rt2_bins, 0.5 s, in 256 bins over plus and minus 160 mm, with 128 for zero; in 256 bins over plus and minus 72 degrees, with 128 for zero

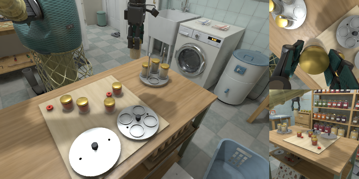R 822 -94 302, -1 0 -100, 32 -95 0, 54. Base. Camera 1171 -624 565, -41 64 -65, 82 57 3

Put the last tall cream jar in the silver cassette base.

0 162 213 148 129 128 141 152 128 128 128
